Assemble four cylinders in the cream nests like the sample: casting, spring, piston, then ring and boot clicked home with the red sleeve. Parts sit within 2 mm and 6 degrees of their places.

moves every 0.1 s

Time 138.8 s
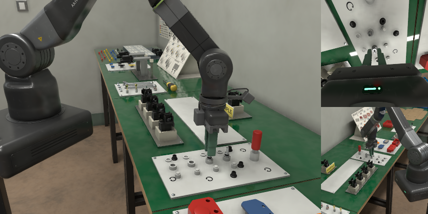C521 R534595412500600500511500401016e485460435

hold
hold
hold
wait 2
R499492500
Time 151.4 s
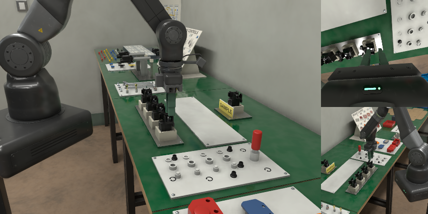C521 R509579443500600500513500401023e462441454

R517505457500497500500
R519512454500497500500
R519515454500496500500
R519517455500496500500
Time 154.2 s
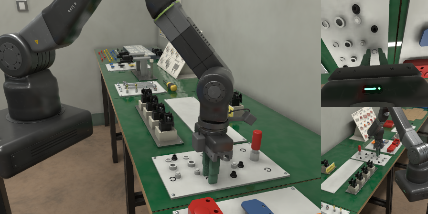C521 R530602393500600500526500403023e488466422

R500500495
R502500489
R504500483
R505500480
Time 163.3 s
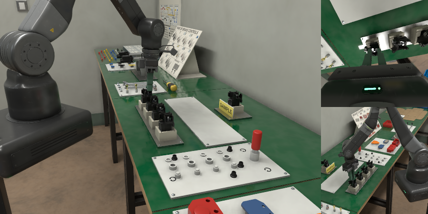C521 R490582514494600499510500401016e449445491

hold
hold
hold
hold
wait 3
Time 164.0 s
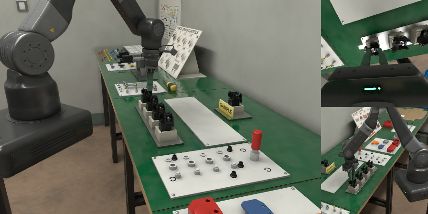C521 R490582514494600499510500401022e449445491

R500489499
R503480496500499499500
R511483483501493499500
R521493470501486500500
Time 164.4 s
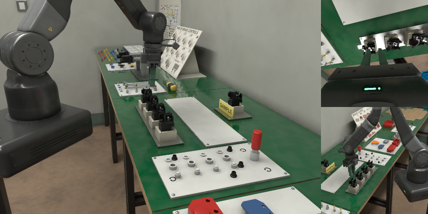C521 R494576509495600500518500402022e448442487

R527498462501483500500
R529499459501482499500
R530499457501481499500
R530499457500481499500
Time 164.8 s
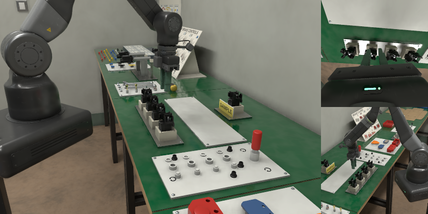C521 R507576491495600500545502411022e455442478

R529500458500481499500
R529499458501481499500
R529499457501481499500
R529499458500481499500
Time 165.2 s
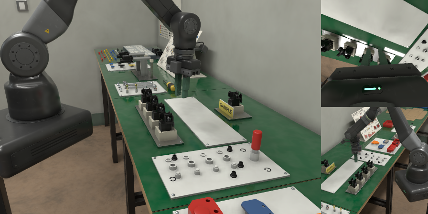C521 R520576472496600500568503427022e464444469

R529500458500481499500
R529500458500481499500
R529499458500481499500
R529499458500481499500
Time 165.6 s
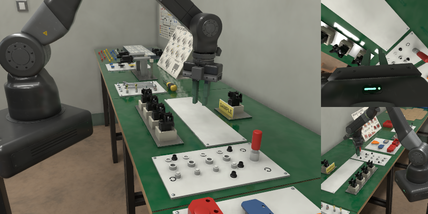C521 R534576453497600500586503450022e472448459

R529499458500481499500
R530499458500481499500
R530499459500481499500
R529500459500481499500
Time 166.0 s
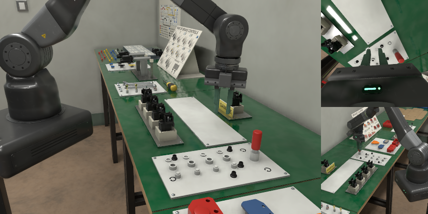C521 R547576434498600500597502477022e480454450

R529499458500481499500
R529499458500481499500
R529499458500482498500
R529501459500482498500
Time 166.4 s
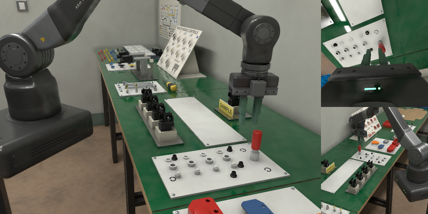C521 R560576415499600500600501505022e487462440

R526509463500483499500
R522520469500486500500
R514534479500490499500
R508542489500494499500
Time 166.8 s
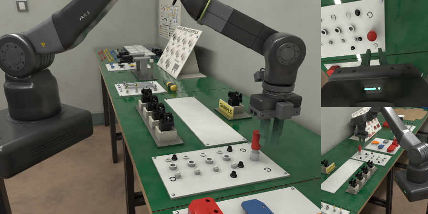C521 R569587403499600501597500524022e496475432

R503535494
R502523496499499499500
R500510499
hold
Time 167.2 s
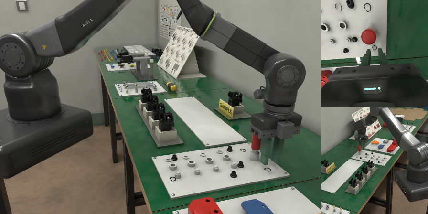C521 R570596402500600500597500526022e500482430

R499499501
hold
hold
R499499500
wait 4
R499499501
hold
hold
hold
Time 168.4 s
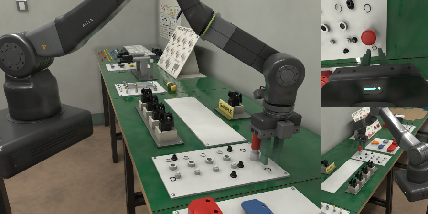C521 R570596402500600500597500526022e500482431

R499506500
R499513500
R499514500
R499511500
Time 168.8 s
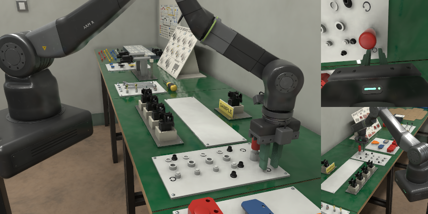C521 R570601402500600500597500526022e502485430

R499505500
R500501501
R504500502
R510500504
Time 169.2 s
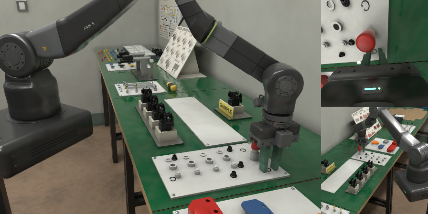C521 R571602402500600500597500526022e502487430

R516500505
R520500506
R519500506
R516500505
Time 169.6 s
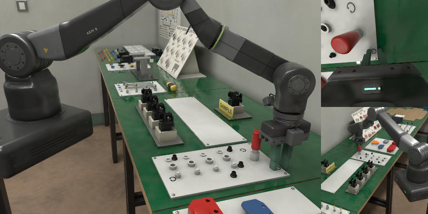C521 R579602405500600500597500526022e505493432

R510500503
R504500502
R501500501
hold
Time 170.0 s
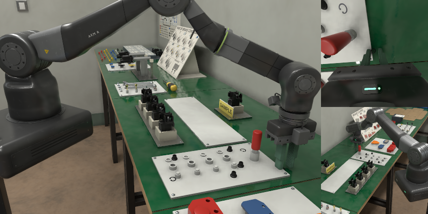C521 R582602405500600500597500526022e507496432

hold
hold
R498500500
R497498500
R497492500
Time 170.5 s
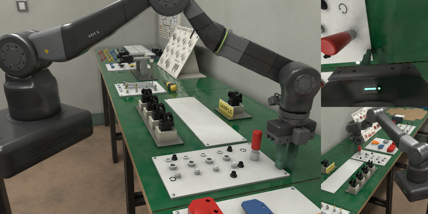C521 R581602405500600500597500526022e506495432

R498485500500503500500
R498488500500521500500
R499495500500541500500
R499499500500550500500
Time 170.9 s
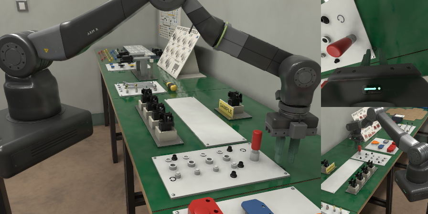C521 R581598405500600500600500494022e505493433

R499500500500551500500
R499499500500551500500
R499499500500552500500
R499499500500552500500
